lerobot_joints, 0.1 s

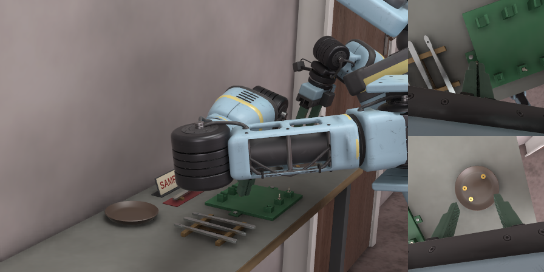R joints 90 61 -47 129 -109 104 64, 462 -299 117, 30 -3 -95, -12 -99 -1, 60. L joints 112 39 -85 129 -112 83 58, 438 97 64, 28 -17 -94, -53 -85 0, 2. Torso joints 353. Base. Camera -168 1343 570, 48 -84 -27, -87 -50 3
{"right_j1.pos": 89.7, "right_j2.pos": 60.8, "right_j3.pos": -46.8, "right_j4.pos": 128.9, "right_j5.pos": -108.7, "right_j6.pos": 103.8, "right_j7.pos": 64.2, "right_grip.pos": 54, "left_j1.pos": 112.1, "left_j2.pos": 39.3, "left_j3.pos": -85.2, "left_j4.pos": 129.2, "left_j5.pos": -111.9, "left_j6.pos": 83.3, "left_j7.pos": 57.9, "left_grip.pos": 2, "t1.pos": 352.6, "forward.pos": 0.0, "left.pos": 0.0, "turn_left.pos": 0.0}

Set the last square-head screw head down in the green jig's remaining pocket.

{"right_j1.pos": 89.7, "right_j2.pos": 60.8, "right_j3.pos": -46.8, "right_j4.pos": 128.9, "right_j5.pos": -108.7, "right_j6.pos": 103.8, "right_j7.pos": 64.2, "right_grip.pos": 54, "left_j1.pos": 112.1, "left_j2.pos": 36.0, "left_j3.pos": -86.8, "left_j4.pos": 133.7, "left_j5.pos": -113.4, "left_j6.pos": 82.8, "left_j7.pos": 59.0, "left_grip.pos": 4, "t1.pos": 352.6, "forward.pos": -0.1, "left.pos": 0.0, "turn_left.pos": 0.0}
